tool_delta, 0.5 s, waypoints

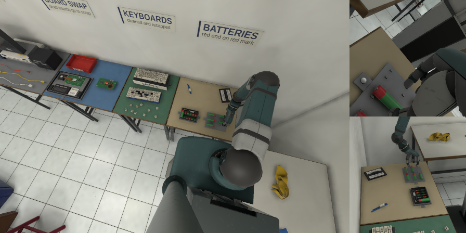R 376 988 358, -14 99 8, -24 5 -97, 26, tips 16 18 124, 15 75 126, 7 43 74. Camera 1040, 0 93 37, 100 0 0

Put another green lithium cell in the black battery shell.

R502500512500500500488t499508500i500489500m500500500
